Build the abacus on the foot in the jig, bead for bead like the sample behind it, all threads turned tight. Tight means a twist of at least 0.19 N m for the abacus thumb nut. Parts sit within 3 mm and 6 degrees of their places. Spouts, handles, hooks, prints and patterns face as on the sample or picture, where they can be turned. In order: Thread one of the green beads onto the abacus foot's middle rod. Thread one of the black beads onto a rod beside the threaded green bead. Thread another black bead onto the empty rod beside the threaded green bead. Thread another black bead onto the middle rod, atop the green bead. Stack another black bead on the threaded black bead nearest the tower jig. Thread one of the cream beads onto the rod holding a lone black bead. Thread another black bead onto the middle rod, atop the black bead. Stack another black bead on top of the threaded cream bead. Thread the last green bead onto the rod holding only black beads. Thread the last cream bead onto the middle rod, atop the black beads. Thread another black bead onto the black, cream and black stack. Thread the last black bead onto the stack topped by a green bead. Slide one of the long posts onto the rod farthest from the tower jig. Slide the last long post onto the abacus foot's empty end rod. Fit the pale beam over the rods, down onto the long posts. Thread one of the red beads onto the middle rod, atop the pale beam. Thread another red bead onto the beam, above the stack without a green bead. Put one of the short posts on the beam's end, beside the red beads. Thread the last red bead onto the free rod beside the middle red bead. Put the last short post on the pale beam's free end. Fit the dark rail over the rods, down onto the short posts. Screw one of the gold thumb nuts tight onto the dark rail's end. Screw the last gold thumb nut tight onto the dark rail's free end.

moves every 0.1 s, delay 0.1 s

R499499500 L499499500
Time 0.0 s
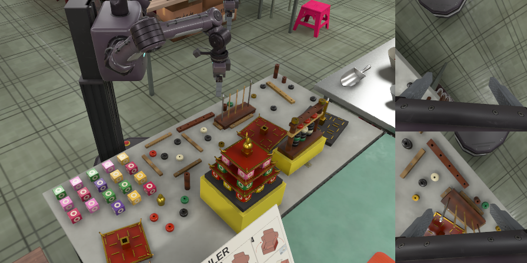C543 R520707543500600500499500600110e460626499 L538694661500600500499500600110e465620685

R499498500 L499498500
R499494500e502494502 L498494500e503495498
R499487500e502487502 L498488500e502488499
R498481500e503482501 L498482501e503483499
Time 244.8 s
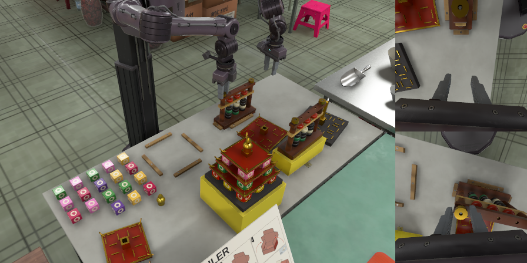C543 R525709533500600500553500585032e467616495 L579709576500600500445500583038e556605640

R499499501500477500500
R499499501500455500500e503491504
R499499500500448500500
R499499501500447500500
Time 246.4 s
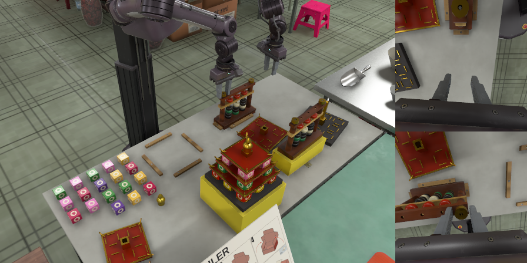C543 R525709533500600500418500442032e469601501 L579709576500600500445500583038e556605640

R499500500500447500500e502502500
R499499500500447500500
R499499501500447500500e502500501
R499499501500447500500e501504499
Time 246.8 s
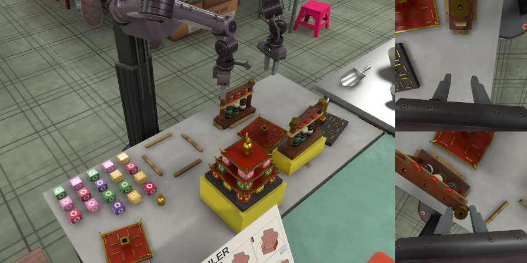C543 R525709532500600500485500401032e469602501 L579709576500600500445500583038e556605640

R499500501500447500500
R499500501500447500500e502503500
R499499501500447500500
R499499500500448500500e501502500
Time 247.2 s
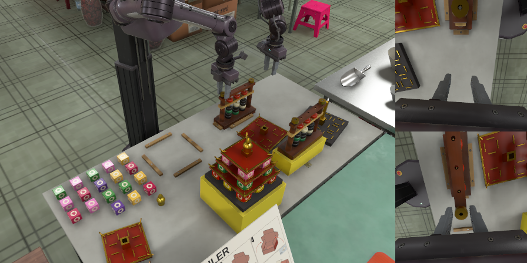C543 R525709533500600500561500421032e469602501 L579709576500600500445500583038e556605640

R499499501500447500500
R499500501500450500500e502500501
R499499501500469500500
hold
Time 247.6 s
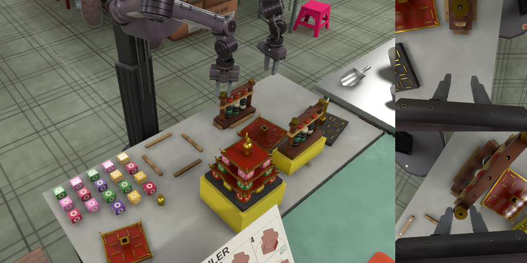C543 R525709533500600500600500493032e469601501 L579709576500600500445500583038e556605640

hold
R499499500500500500500
hold
hold
R499500501500500500468
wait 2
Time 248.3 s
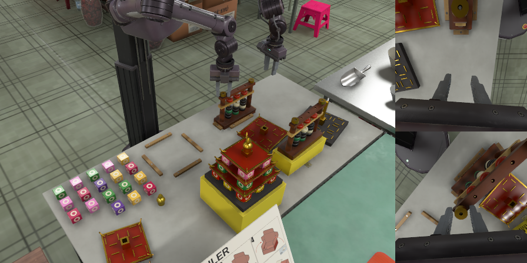C543 R525709533500600500600500496032e469601501 L579709576500600500445500583038e556605640

hold
hold
hold
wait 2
R499499501500523500500
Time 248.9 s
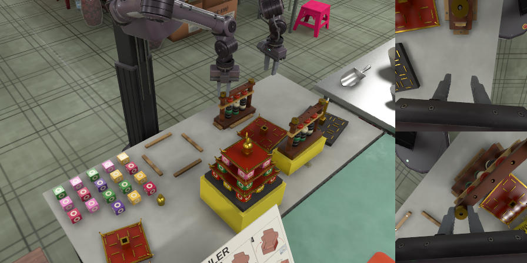C543 R525709533500600500600500496023e469601501 L579709576500600500445500583038e556605640

R499499501500545500500
R499499501500552500500
R499499500500553500500
R499499500500553500500
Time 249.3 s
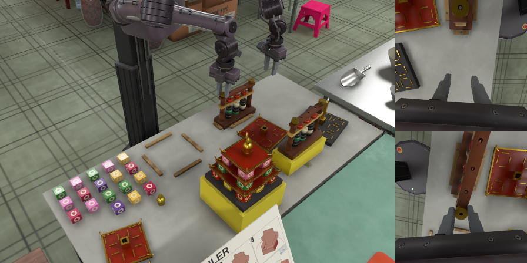C543 R525709533500600500578500438023e468605499 L579709576500600500445500583038e556605640

R499499501500553500500
R499499501500553500500e500509497
R499499501500554500500
R499499501500554500500
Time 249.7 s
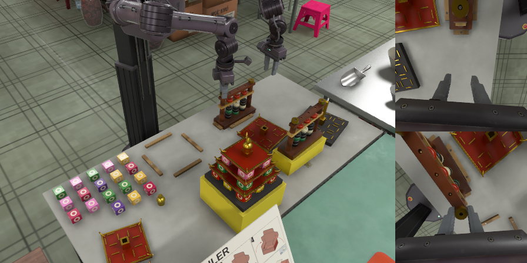C543 R525709533500600500510500400023e468610497 L579709576500600500445500583038e556605640

R499499501500553500500
R499499501499553500500e502499501
R499499501499553500500
R499499501500553500500e502501501
